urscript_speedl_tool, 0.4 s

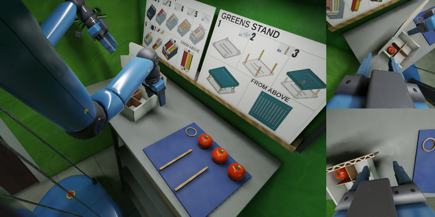R 5 530 633, 18 97 18, 70 1 -71, 70. L -210 395 833, 60 80 -3, -6 0 -100, 50. Base. Camera 631, 5 68 73, 100 -7 0

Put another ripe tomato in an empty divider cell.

speedl(in_tool([0.016, 0.237, 0.009, -0.05, 0.03, 0.16]), a=5) # right
rq_move(65) # right
speedl(in_tool([0.000, 0.000, 0.000, 0.00, 0.00, 0.00]), a=5) # left
rq_move(118) # left
set_base([0.000, 0.000, 0.000])
